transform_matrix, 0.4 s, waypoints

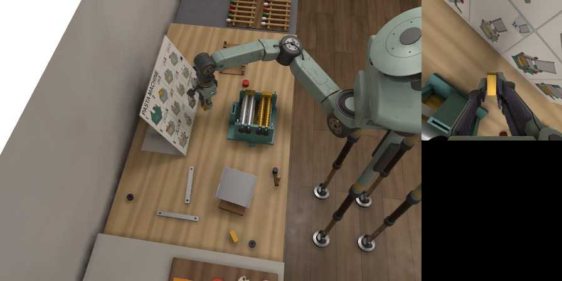R 787 -70 73, 0 0 -100, 67 -75 0, 17. Base. Camera 583 918 1387, 10 -52 -85, -99 -16 -2
matrix: 0.746 0.666 -0.003 0.787 0.666 -0.746 0.002 -0.070 -0.001 -0.003 -1.000 0.073; gripper: 0.017
base: 0.000 0.000 0.000

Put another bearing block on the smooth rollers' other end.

matrix: 0.889 0.458 -0.002 0.734 0.458 -0.889 0.008 -0.038 0.002 -0.008 -1.000 0.143; gripper: 0.000
